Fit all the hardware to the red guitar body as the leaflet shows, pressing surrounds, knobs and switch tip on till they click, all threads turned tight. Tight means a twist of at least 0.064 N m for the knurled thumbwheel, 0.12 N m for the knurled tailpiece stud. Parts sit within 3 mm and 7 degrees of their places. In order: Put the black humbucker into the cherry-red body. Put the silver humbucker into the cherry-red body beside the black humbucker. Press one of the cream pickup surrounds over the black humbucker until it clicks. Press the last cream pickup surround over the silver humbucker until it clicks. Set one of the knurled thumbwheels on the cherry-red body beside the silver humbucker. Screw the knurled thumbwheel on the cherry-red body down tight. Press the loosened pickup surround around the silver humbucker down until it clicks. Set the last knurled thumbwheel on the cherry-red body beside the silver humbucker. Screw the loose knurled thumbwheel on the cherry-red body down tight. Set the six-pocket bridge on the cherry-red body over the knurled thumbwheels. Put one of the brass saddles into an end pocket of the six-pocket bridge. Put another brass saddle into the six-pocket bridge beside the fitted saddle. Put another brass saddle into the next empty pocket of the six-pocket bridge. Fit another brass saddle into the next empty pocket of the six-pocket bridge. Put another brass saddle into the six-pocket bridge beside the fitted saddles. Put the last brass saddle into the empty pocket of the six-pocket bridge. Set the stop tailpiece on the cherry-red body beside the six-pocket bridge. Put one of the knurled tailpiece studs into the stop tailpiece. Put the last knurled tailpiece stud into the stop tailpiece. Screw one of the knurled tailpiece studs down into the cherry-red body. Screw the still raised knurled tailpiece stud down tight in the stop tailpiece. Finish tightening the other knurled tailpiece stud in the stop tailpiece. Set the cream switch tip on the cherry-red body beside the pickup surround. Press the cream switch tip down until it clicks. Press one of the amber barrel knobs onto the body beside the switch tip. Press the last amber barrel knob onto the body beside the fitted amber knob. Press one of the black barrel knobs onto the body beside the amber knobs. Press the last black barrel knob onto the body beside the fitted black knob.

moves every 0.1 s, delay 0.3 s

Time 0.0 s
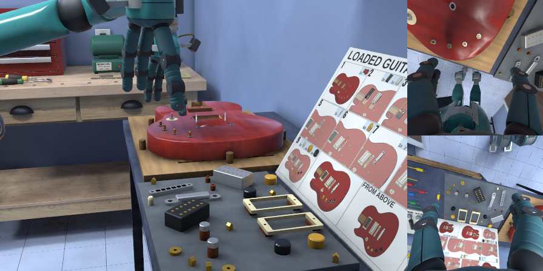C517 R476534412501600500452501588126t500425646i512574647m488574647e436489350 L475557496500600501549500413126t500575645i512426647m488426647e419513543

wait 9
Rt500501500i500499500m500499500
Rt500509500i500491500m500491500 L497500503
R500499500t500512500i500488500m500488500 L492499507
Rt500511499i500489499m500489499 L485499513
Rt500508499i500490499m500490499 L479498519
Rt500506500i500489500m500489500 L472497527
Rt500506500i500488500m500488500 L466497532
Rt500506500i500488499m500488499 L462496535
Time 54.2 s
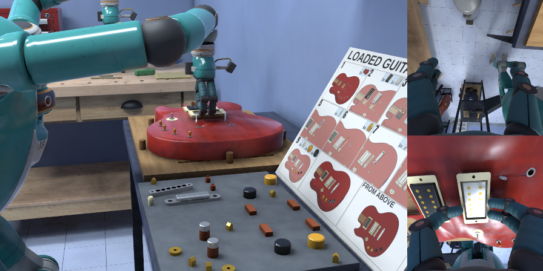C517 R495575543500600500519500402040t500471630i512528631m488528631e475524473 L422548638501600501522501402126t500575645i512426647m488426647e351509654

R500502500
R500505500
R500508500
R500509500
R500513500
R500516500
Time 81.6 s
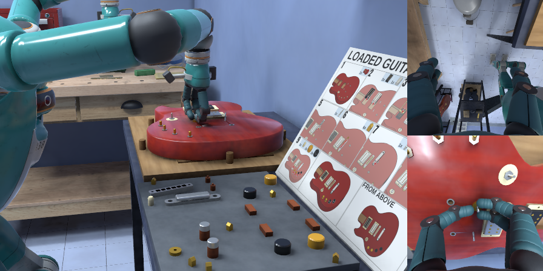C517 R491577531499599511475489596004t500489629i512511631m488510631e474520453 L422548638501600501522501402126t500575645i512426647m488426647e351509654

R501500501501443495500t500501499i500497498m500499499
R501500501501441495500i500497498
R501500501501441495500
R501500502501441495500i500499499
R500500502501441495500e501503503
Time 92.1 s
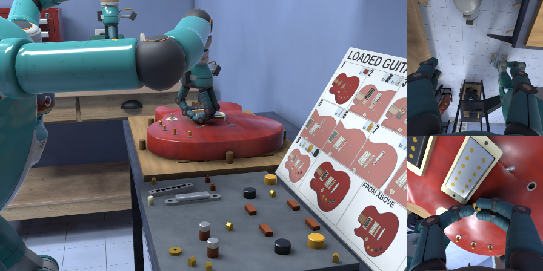C517 R490577532498599510568509428002t500490629i512510630m488509630e476531455 L422548638501600501522501402126t500575645i512426647m488426647e351509654

R501504501499560506500i500500501
R501504501499560506500m500502502
R501504500499559506500
R501504499499559506500e500497500
R501504499498560506500m500501502e499495498
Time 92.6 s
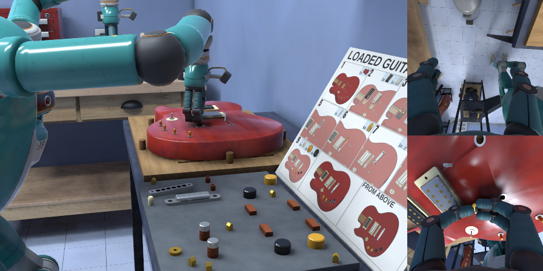C517 R491577532498599510465509407003t500489629i512509630m488509630e475529455 L422548638501600501522501402126t500575645i512426647m488426647e351509654

R501504499498560505500i500501502
R501504499499560505500t500499502
R500505498499560506500
R500505498499559506500i500502502
R500505498499559506500m500501501
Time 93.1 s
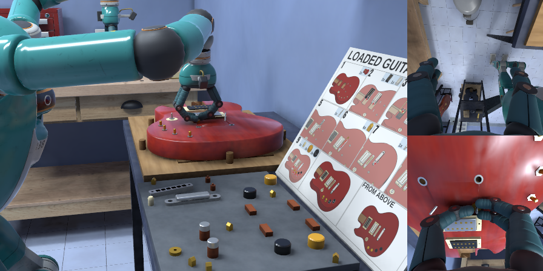C517 R491577532499599510401500490003t500489629i512509630m488510631e475527454 L422548638501600501522501402126t500575645i512426647m488426647e351509654

R499505499499560506500t500498502e500495500
R499505499498560506500
R499504499498556505500m500500501
R499499499499535503500i500502501m500500501
R500495500500509501500i500502501m500499500
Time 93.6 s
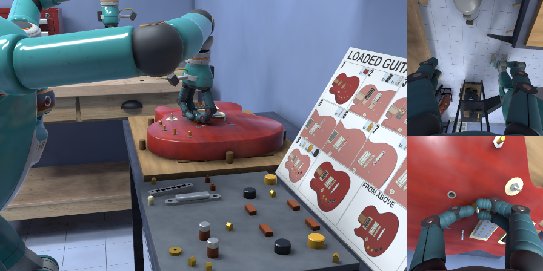C517 R491577531498599511446490584003t500490629i512509631m488510631e475525453 L422549638501600501522501402126t500575645i512426647m488426647e351510654

R501495500500478499500i500501500m500500499
R501497501501454496500t500501499i500499499
R501500501501444495500m500500499
R501500501501441495500
R501500501501441495500
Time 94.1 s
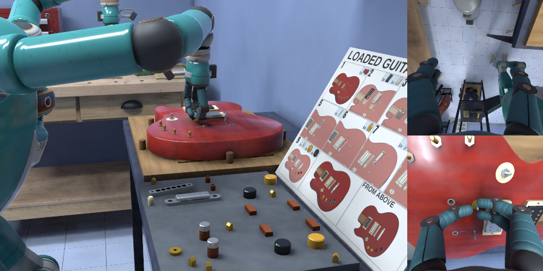C517 R491575531498599510462490592005t500488631i512511632m488510631e475524453 L422548638501600501522501402126t500575645i512426647m488426647e351510654

R501501501501441495500
R500500502501441495500
R500500502501441494500
R499500502501441494500e500500501
R499500502501441495500
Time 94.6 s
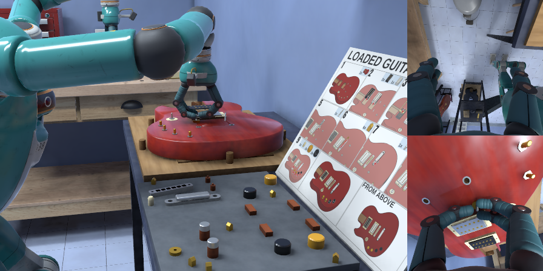C517 R491575531498599510400497507004t500489630i512510631m488510631e475527454 L422548638501600501522501402126t500575645i512426647m488426647e351510654

R499500501501441495500
R499501501501441495500
R498500501501441495500
R498500500501442495500
R499500499501441495500
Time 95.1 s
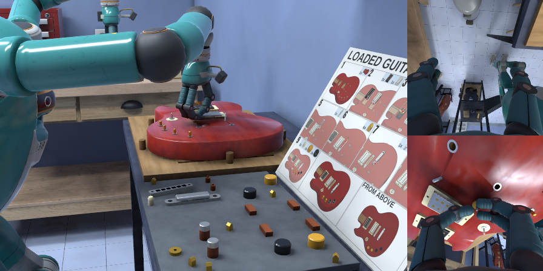C517 R491575532498599510449508414004t500489630i512510631m488510631e475528455 L422548638501600501522501402126t500575645i512426647m488426647e351510654

R499500499501441495500
R499500500501441495500
R498500499501441495500
R499500499501441495500
R500500498501441495500
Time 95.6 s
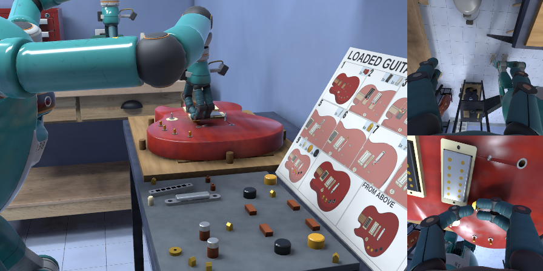C517 R490575532498599510554509416004t500489630i512510631m488510631e476530455 L422548638501600501522501402126t500575645i512426647m488426647e351510654

R500500498501441495500e499500497
R500500499502441495500
R500501499502441495500
R500502498501441495500
R501500499501441495500
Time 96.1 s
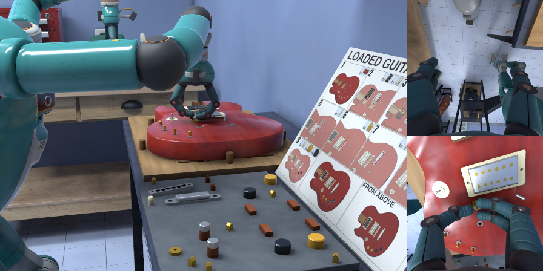C517 R490575531498599510599501511004t500489630i512510631m488510631e476532455 L422548638501600501522501402126t500575645i512426647m488426647e351509654

R501500500501445495500
R501500500500466497500
R500500500500488499500
hold
R500500500500500500500
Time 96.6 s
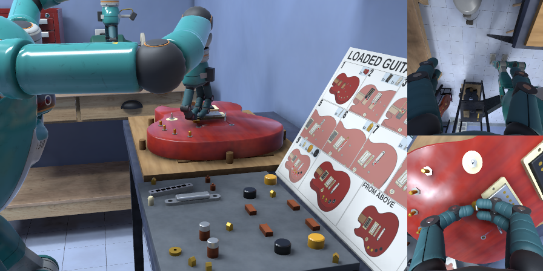C517 R490575531498599510541491591004t500489630i512510631m488510631e475533454 L422548638501600501522501402126t500575645i512426647m488426647e351509654

hold
R500501500
R500505500
R500509500500504500500
R499507500500524502500
R499505501499546504500
R499504501499557505500
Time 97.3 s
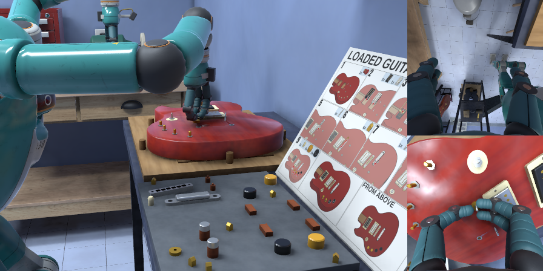C517 R490576531498599510537492593004t500489630i512510631m488510631e475534454 L422548638501600501522501402126t500575645i512426647m488426647e351509654

R499504501499560506500e500497499
R499504501499560506500t500499502
R500504501499560506500m500500502
R500504502499560506500
R500504501499559506500t500499502
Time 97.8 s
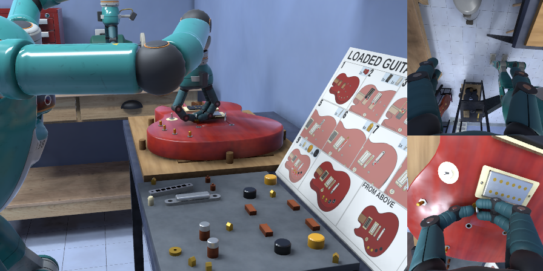C517 R490577531498599511592497539003t500490628i512509631m488510629e475533454 L422549638501600501522501402126t500575645i512426647m488426647e351509654

R500504501499559506500
R501504501498560506500
R501504501498560506500t500499502m500500503
R501504501499559505500e500497500
R501504501499560505500i500501501e500496499
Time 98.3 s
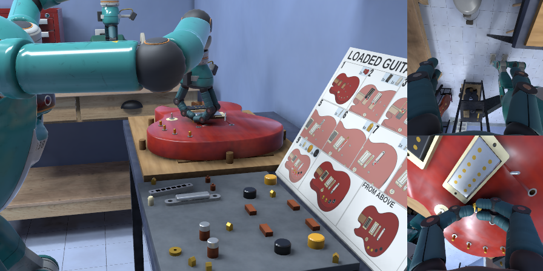C517 R490577532498599511576508436002t500490629i512509630m488509630e476532455 L422548638501600501522501402126t500575645i512426647m488426647e351509654

R501504500499560506500e500498499
R501505500499560506500t500498501m500501502
R501505500499560505500
R501505499498559505500
R502505498498560506500m500502501
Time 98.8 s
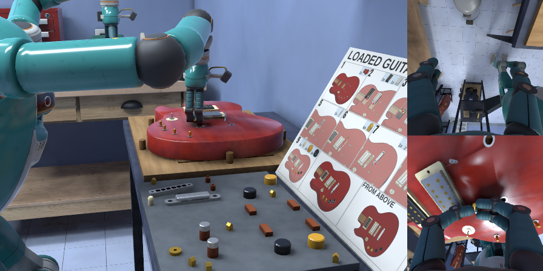C517 R491577532498599510476510404002t500490630i512509630m488509631e476531455 L422549638501600501522501402126t500575645i512426647m488426647e351510654

R502505498499560506500i500502501
R501505498499560506500
R500505497499560506500i500502501e499495496
R500505498499560506500m500498500e499496496
R501505499499561505500m500496499e500498500
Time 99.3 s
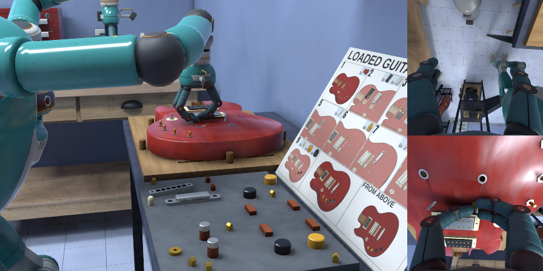C517 R491577532498599510402501478004t500489629i512509630m488511632e475530455 L421548638501600501522501402126t500575645i512426647m488426647e351510654

R502505501498561505500i500499500m500494498e500497501
R504504502498561505500t500502499i500499500m500493498
R505504501499557505500t500503499m500492498
R506504500499537503500m500492498
R502504500499514502500t500503499
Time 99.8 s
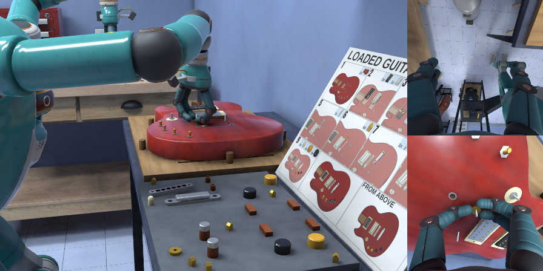C517 R489577530498599510436491577009t500487631i512510631m488514632e475527453 L421548638501600501522501402126t500575645i512426647m488426647e351509654

Rt500503499
R502503500t500503498m500498501
Rt500499498i500505500m500503501
R502499500t500493498i500510499m500509501
R502495500t500492499i500512499m500511501
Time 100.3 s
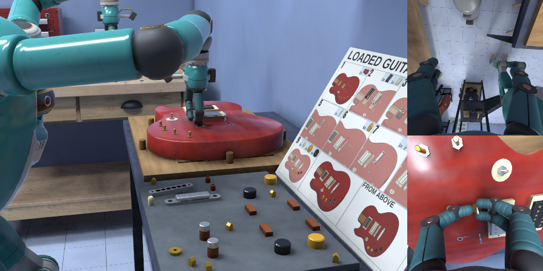C517 R490577531498599511486489598003t500488631i512509631m488508629e475527453 L421548638501600501522501402126t500575645i512426647m488426647e351509654

R501493501m500510501
R500495501500497500500i500502501m500504501
R500497500499481499500t500500501i500499501
R500499500498463498500i500498501
R500500501498453497500m500499500
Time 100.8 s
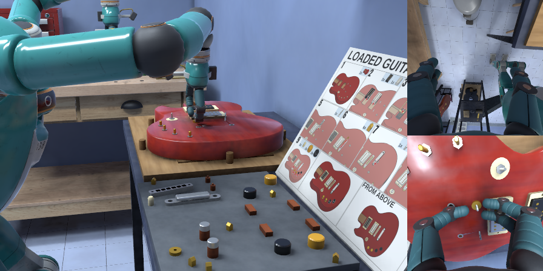C517 R491576531498599510486489598021t500481629i512520630m488518630e475526453 L422548638501600501522501402126t500575645i512426647m488426647e351510654

R500501502498450496500i500499500
R500500502499450496500
R500500501500449496500
R500500500501449496500
R500500500502449497500
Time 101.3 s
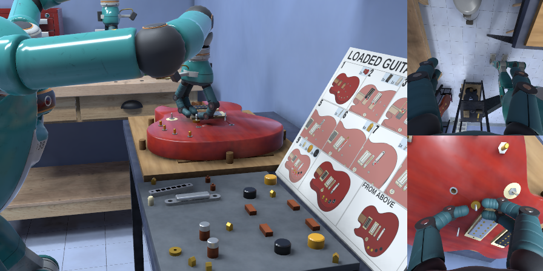C517 R491575531498600506422495562020t500481630i512519631m488518631e475526456 L422548638501600501522501402126t500575645i512426647m488426647e351509654

R500500501502450497500
R500501501503452498500
R500501500503462499500
R500500500502473499500
R500500500501485499500
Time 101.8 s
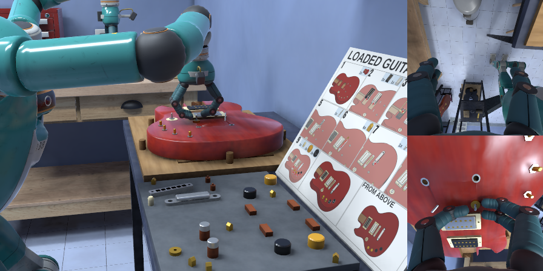C517 R491575532500600508404502473020t500481630i512518631m488518631e475528456 L422548638501600501522501402126t500575645i512426647m488426647e351509654

hold
hold
R500503500
R500505500
R500505500
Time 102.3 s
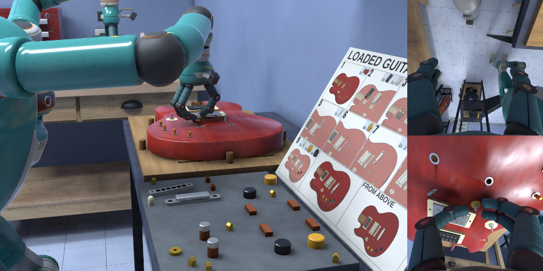C517 R491575532498599510419505442020t500481630i512518631m488518631e475530455 L422548638501600501522501402126t500575645i512426647m488426647e351509654

R500504500
R500503500
hold
hold
hold
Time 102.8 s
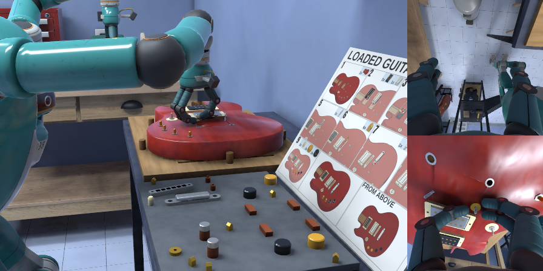C517 R491577532498599510418504442020t500481630i512518631m488518631e476531454 L422548638501600501522501402126t500575645i512426647m488426647e351509654

Rt500505500i500495500m500495500
hold
Ri500495500m500495500
Rt500503500i500495500m500494500
Rt500503500i500495500m500494500
Rt500498500i500495500m500494500
Rt500498499i500499499m500494499
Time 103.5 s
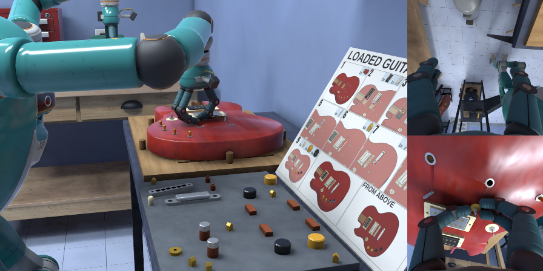C517 R491578532498599510418504442011t500486630i512514631m488513631e476531454 L422548638501600501522501402126t500575645i512426647m488426647e351509654

R501501500t500504497i500497497m500497497
Rt500511494i500492495m500492494
Rt500517490i500487492m500487491
R501501500500504501500t500517488i500484491m500485490
R501501500500511501500t500518488
R501501500500516501500i500483490
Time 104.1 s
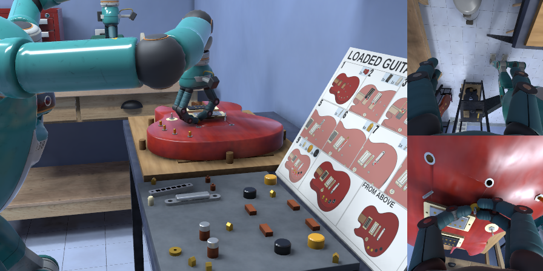C517 R491577532498599510418504442008t500486629i512512631m488509631e475531454 L422548638501600501522501402126t500575645i512426647m488426647e351509654

R501501499499517502500
R501501499499517502500m500484489
R500501499500518502500e500497500
R500501499500518502500
R500501499500517502500
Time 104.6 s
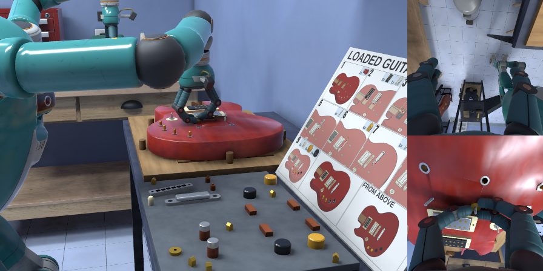C517 R491577532498599510408502460007t500487630i512512631m488510632e476531454 L422548638501600501522501402126t500575645i512426647m488426647e351509654

R500501499500514501500
hold
hold
hold
Rt500509494i500491495m500491495
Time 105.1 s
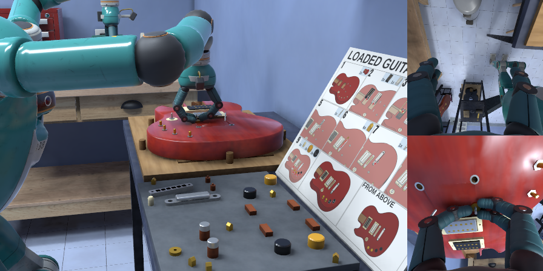C517 R491577532498599511401500489007t500487630i512512631m488510632e475530454 L422548638501600501522501402126t500575645i512426647m488426647e351510654

Rt500500501i500499500m500499500
Rt500498500i500502500m500501500
Rt500497500i500503500m500503500
Rt500495500i500505500m500505500
Rt500494500i500506500m500509500
Rt500497500m500507499
Rm500504499
Ri500501499m500501499
hold
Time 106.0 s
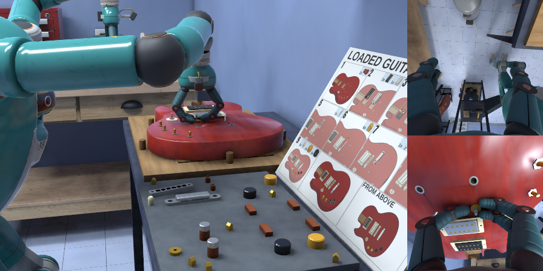C517 R491578531498599510400499491017t500481630i512516631m488515632e475530454 L422548638501600501522501402126t500575645i512426647m488426647e351510654

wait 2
Rt500501499
hold
R500499500
R500497500
R500495500
R500493500
R501493500
R501493500
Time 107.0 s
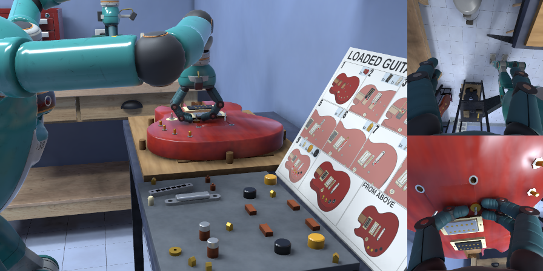C517 R491577531498599510400499490020t500481629i512518630m488518631e475530454 L422548638501600501522501402126t500575645i512426647m488426647e351510654

R500495500
hold
hold
hold
R500494501499498500500t500491500i500509500m500508500
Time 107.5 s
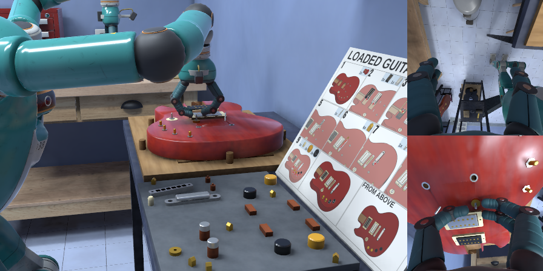C517 R491574531498599511400499490020t500481629i512518630m488518631e475528454 L422548638501600501522501402126t500575645i512426647m488426647e351509654

R501488502499494500500t500485501i500515501m500515501
R502487505499485500500m500513501
R504490506499475500500t500493501i500508501
R505493508498468500500t500497501
R505496509498464499500
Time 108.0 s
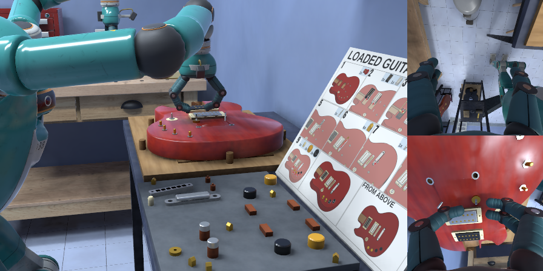C517 R491570532498600510401499484040t500471630i512528631m488528631e475526455 L422548638501600501522501402126t500575645i512426647m488426647e351509654

R505498510498463499500
R505498510498462499500
R505499510499462498500
R505501509499462498500
R505502509499462498500
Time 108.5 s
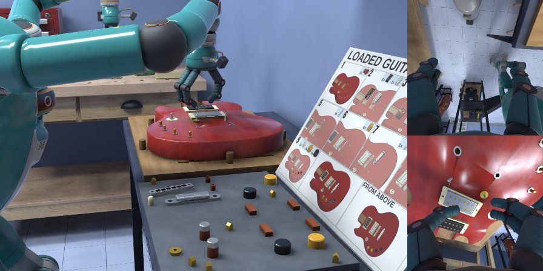C517 R494567537495600504430499429050t500466631i512533632m488533632e476525464 L422548638501600501522501402126t500575645i512426647m488426647e351510654

R505502509500463498500
R504503508500467498500
R504504507500472498500
R503505505500480499500
R502506503500487499500
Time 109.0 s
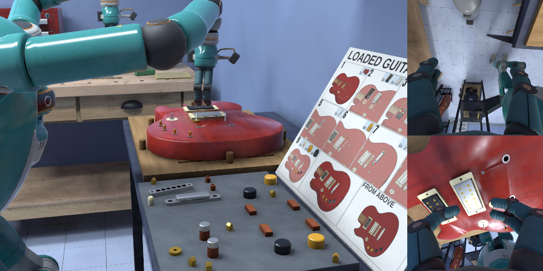C517 R496568542498600500493500400050t500466631i512533632m488533632e475525472 L422548638501600501522501402126t500575645i512426647m488426647e351510654

R501506501
R500505500
hold
hold
hold
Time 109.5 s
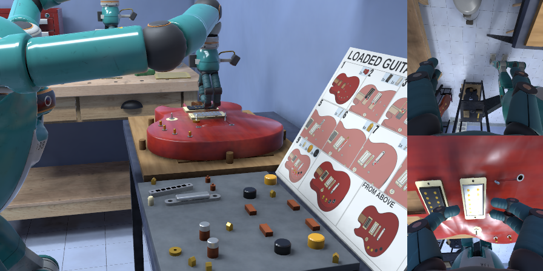C517 R498571543500600500520499402050t500466631i512533632m488533632e475526474 L422548638501600501522501402126t500575645i512426647m488426647e351510654

R499506501
R499511501
R500512500500499501500
R500509500
R500506500
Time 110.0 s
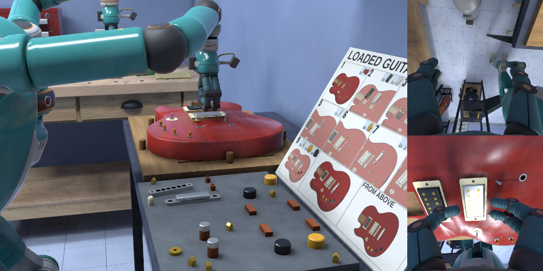C517 R497573544500600500519500402050t500466631i512533632m488533632e475527474 L422548638501600501522501402126t500575645i512426647m488426647e351509654

R500504500
R500503500
hold
hold
hold
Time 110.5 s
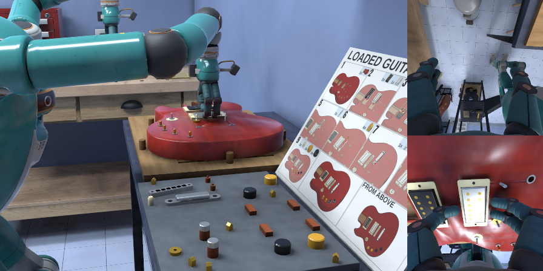C517 R497577544500600500520500402050t500466631i512533632m488533632e476530474 L422548638501600501522501402126t500575645i512426647m488426647e351510654

Rt500505499i500495499m500495499
hold
Rt500504499
Rt500503499i500494499m500494499
Rm500499500
Rt500503499i500499499m500499499
Rt500505498i500499499m500498499
